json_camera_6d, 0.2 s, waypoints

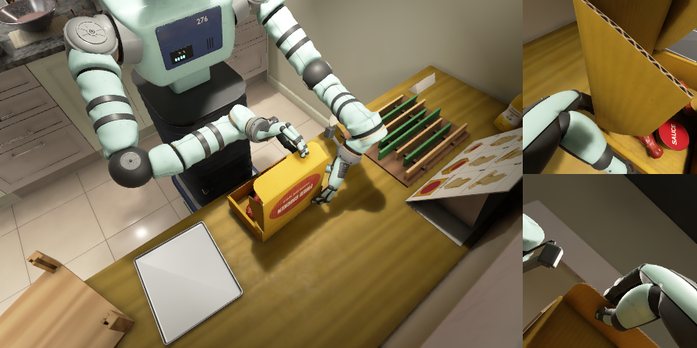R 91 -47 619, 67 73 -12, 19 -32 -93, 4, tips 13 33 104, 17 49 106, 5 49 106. L 142 25 761, -62 21 76, -8 -98 21, 81, tips 13 10 103, 18 -89 104, 3 -90 105. Base. Camera 1445, -3 -57 -82
{"right": {"position": [0.091, -0.047, 0.619], "rotation": [0.717, -0.598, 0.357, 0.193, -0.322, -0.927], "gripper": 0.004, "thumb": [0.013, 0.033, 0.104], "index": [0.017, 0.049, 0.106], "middle": [0.005, 0.049, 0.106]}, "left": {"position": [0.142, 0.025, 0.761], "rotation": [-0.783, -0.064, -0.619, -0.083, -0.975, 0.206], "gripper": 0.081, "thumb": [0.013, 0.010, 0.103], "index": [0.018, -0.089, 0.104], "middle": [0.003, -0.090, 0.105]}, "base": [0.000, 0.000, 0.000]}

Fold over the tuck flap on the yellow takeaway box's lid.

{"right": {"position": [0.082, -0.068, 0.608], "rotation": [0.714, -0.608, 0.347, 0.259, -0.232, -0.938], "gripper": 0.022, "thumb": [0.013, 0.021, 0.104], "index": [0.017, 0.059, 0.105], "middle": [0.004, 0.059, 0.105]}, "left": {"position": [0.142, 0.025, 0.761], "rotation": [-0.783, -0.063, -0.619, -0.084, -0.975, 0.206], "gripper": 0.081, "thumb": [0.013, 0.011, 0.103], "index": [0.018, -0.089, 0.104], "middle": [0.003, -0.090, 0.105]}, "base": [0.000, 0.000, 0.000]}
